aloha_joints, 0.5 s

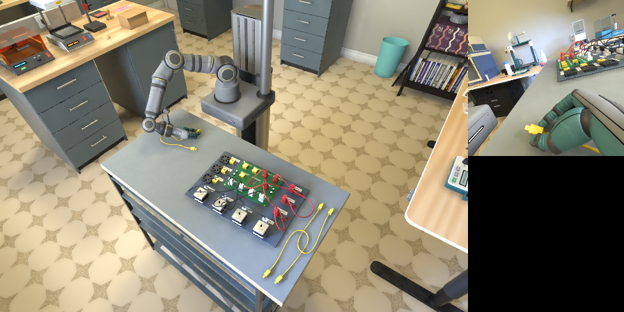R joints 40 63 43 85 12 89 -59, 370 66 871, -86 19 -47, 21 98 0, 5, tips 13 26 105, 13 51 106, 5 37 62. Torso joints 506. Base. Camera 1007 849 1758, -51 -45 -73, -62 78 -5
[0.690, 1.108, 0.752, 1.485, 0.202, 1.559, -1.028, 0.06, 0.013, 0.026, 0.105, 0.013, 0.051, 0.106, 0.005, 0.037, 0.062, 0.506, 0.000, 0.000, 0.000]

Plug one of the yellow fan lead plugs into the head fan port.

[0.690, 1.106, 0.753, 1.486, 0.202, 1.559, -1.027, 0.00, 0.014, 0.041, 0.100, 0.015, 0.037, 0.101, 0.005, 0.037, 0.059, 0.506, 0.000, 0.000, 0.000]
